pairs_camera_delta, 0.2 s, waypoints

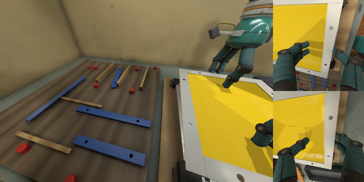R 265 -39 283, -7 87 50, 29 -46 84, 60, tips 0 -34 145, 12 43 147, -12 43 147. L 197 105 119, 7 58 81, -30 79 -54, 59, tips 0 44 146, 12 -32 146, -12 -33 146. Base. Head 12 41. Camera 246, 0 -75 -66

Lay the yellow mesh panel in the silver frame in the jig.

R: position x=+0 y=+13 z=-2 rotation rx=+0.5 ry=-1.3 rz=-1.7 grip=-19 thumb thumb_x=+0 thumb_y=+9 thumb_z=-1 index index_x=+0 index_y=-13 index_z=-1 middle middle_x=+0 middle_y=-13 middle_z=-1 | L: position x=+8 y=+10 z=+1 rotation rx=+0.0 ry=-1.5 rz=-2.0 grip=-11 thumb thumb_x=+0 thumb_y=-5 thumb_z=+0 index index_x=+0 index_y=-3 index_z=+1 middle middle_x=+0 middle_y=-3 middle_z=+1 | head pan=+0.1 tilt=-1.0
